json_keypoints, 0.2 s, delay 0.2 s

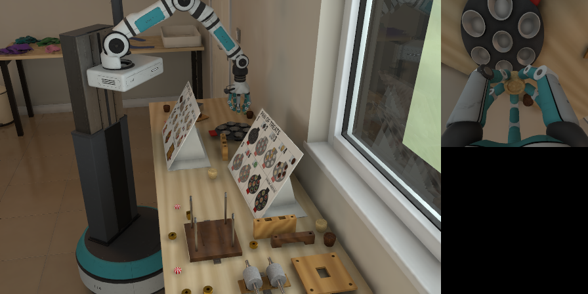R 511 370 966, -1 0 -100, -28 96 0, 36, tips 0 -25 146, 24 -8 146, 15 21 146, -16 21 146, -24 -8 146. Base. Camera 1280 -1492 1773, -38 80 -46, 91 42 0
{"arm": {"points": [512.3, 370.0, 1086.0, 519.3, 343.4, 966.0, 503.7, 396.7, 966.1], "thumb": [0.0, -25.0, 146.2], "index": [23.9, -8.0, 146.5], "middle": [15.3, 21.2, 146.5], "ring": [-15.6, 21.0, 146.4], "little": [-24.2, -8.3, 146.3]}, "base": [0.0, 0.0, 0.000]}

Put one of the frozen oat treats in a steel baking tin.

{"arm": {"points": [541.9, 363.2, 1062.8, 547.8, 343.7, 942.8, 536.4, 382.8, 942.8], "thumb": [0.0, -20.4, 144.1], "index": [16.6, -5.1, 143.2], "middle": [12.3, 14.2, 143.5], "ring": [-10.6, 15.9, 143.4], "little": [-18.2, -5.3, 143.3]}, "base": [-0.1, 0.1, 0.000]}
